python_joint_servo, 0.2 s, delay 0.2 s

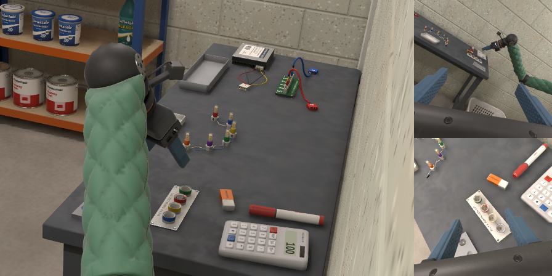R joints 30 56 -10 108 -142 93 42, 793 -595 125, 54 -27 -80, -44 -90 0, 70. L joints 52 32 -38 90 -55 62 -40, 858 59 214, -2 -100 -7, -94 0 33, 110. Torso joints 581. Camera -224 -877 641, 89 19 -42, 25 -96 11
right.servo_j([0.520, 0.975, -0.175, 1.893, -2.476, 1.627, 0.730])
right.gripper.move(0.070)
left.servo_j([0.907, 0.558, -0.661, 1.575, -0.961, 1.074, -0.692])
left.gripper.move(0.110)
torso.move(0.581)

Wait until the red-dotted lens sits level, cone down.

right.servo_j([0.520, 0.976, -0.173, 1.899, -2.471, 1.634, 0.732])
right.gripper.move(0.069)
